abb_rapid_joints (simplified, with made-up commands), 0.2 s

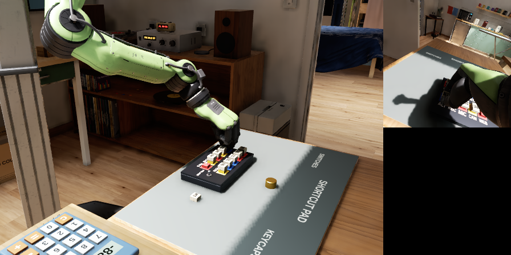R joints -21 38 92 -44 88, 371 -447 58, 24 14 -96, 49 -87 0, 5, tips 16 32 124, 16 61 126, 6 43 68, -10 42 60. Torso joints 798. Base. Camera -91 -1170 445, 41 83 -37, 90 -44 0
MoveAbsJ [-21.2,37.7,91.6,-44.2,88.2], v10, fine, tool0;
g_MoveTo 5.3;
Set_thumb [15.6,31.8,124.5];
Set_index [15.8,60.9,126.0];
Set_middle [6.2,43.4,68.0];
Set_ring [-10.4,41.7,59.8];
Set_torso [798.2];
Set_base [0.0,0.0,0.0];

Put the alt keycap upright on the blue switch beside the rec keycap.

MoveAbsJ [-21.3,37.6,91.5,-44.0,88.1], v10, fine, tool0;
g_MoveTo 0.0;
Set_thumb [16.0,38.0,123.2];
Set_index [16.5,55.6,124.6];
Set_middle [6.2,43.4,68.2];
